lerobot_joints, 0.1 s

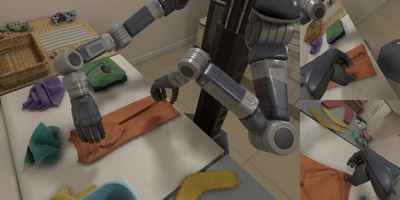R joints 3 68 -49 46 78 -73 -53, 602 55 888, 1 8 -100, 14 99 8, 27, tips 15 26 124, 21 67 125, 4 68 125, -13 68 121, -28 70 109. L joints 49 51 -79 123 70 -88 -19, 318 62 887, -1 9 -100, -10 99 9, 27, tips 15 -26 124, 21 -68 126, 4 -68 126, -13 -68 122, -28 -70 109. Torso joints 528. Base. Camera 673 458 1415, -40 -58 -71, -82 57 0
{"right_j1.pos": 2.9, "right_j2.pos": 67.7, "right_j3.pos": -49.4, "right_j4.pos": 46.0, "right_j5.pos": 78.1, "right_j6.pos": -73.4, "right_j7.pos": -53.3, "right_grip.pos": 28, "right_thumb_x.pos": 14.8, "right_thumb_y.pos": 25.9, "right_thumb_z.pos": 124.4, "right_index_x.pos": 21.1, "right_index_y.pos": 67.4, "right_index_z.pos": 125.5, "right_middle_x.pos": 4.2, "right_middle_y.pos": 67.7, "right_middle_z.pos": 125.2, "right_ring_x.pos": -12.6, "right_ring_y.pos": 67.9, "right_ring_z.pos": 121.3, "right_little_x.pos": -27.9, "right_little_y.pos": 70.3, "right_little_z.pos": 108.8, "left_j1.pos": 48.8, "left_j2.pos": 51.0, "left_j3.pos": -79.4, "left_j4.pos": 123.2, "left_j5.pos": 70.5, "left_j6.pos": -87.7, "left_j7.pos": -18.7, "left_grip.pos": 28, "left_thumb_x.pos": 15.2, "left_thumb_y.pos": -26.1, "left_thumb_z.pos": 124.4, "left_index_x.pos": 21.3, "left_index_y.pos": -67.6, "left_index_z.pos": 125.6, "left_middle_x.pos": 3.8, "left_middle_y.pos": -67.8, "left_middle_z.pos": 125.7, "left_ring_x.pos": -12.9, "left_ring_y.pos": -67.6, "left_ring_z.pos": 121.8, "left_little_x.pos": -27.5, "left_little_y.pos": -69.6, "left_little_z.pos": 109.1, "t1.pos": 528.0, "forward.pos": 0.0, "left.pos": 0.0, "turn_left.pos": 0.0}

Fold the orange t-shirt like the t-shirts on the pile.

{"right_j1.pos": 4.9, "right_j2.pos": 68.5, "right_j3.pos": -51.2, "right_j4.pos": 45.5, "right_j5.pos": 80.1, "right_j6.pos": -73.9, "right_j7.pos": -54.1, "right_grip.pos": 28, "right_thumb_x.pos": 14.8, "right_thumb_y.pos": 25.6, "right_thumb_z.pos": 124.4, "right_index_x.pos": 20.3, "right_index_y.pos": 67.4, "right_index_z.pos": 125.9, "right_middle_x.pos": 3.7, "right_middle_y.pos": 68.0, "right_middle_z.pos": 125.0, "right_ring_x.pos": -12.6, "right_ring_y.pos": 67.6, "right_ring_z.pos": 121.3, "right_little_x.pos": -27.8, "right_little_y.pos": 70.3, "right_little_z.pos": 108.8, "left_j1.pos": 50.9, "left_j2.pos": 52.9, "left_j3.pos": -75.8, "left_j4.pos": 118.8, "left_j5.pos": 74.8, "left_j6.pos": -88.1, "left_j7.pos": -24.1, "left_grip.pos": 28, "left_thumb_x.pos": 14.9, "left_thumb_y.pos": -26.1, "left_thumb_z.pos": 124.8, "left_index_x.pos": 21.1, "left_index_y.pos": -68.1, "left_index_z.pos": 125.7, "left_middle_x.pos": 4.2, "left_middle_y.pos": -68.0, "left_middle_z.pos": 125.5, "left_ring_x.pos": -12.9, "left_ring_y.pos": -66.8, "left_ring_z.pos": 121.5, "left_little_x.pos": -27.5, "left_little_y.pos": -69.8, "left_little_z.pos": 109.1, "t1.pos": 526.8, "forward.pos": -0.1, "left.pos": 0.1, "turn_left.pos": 0.0}
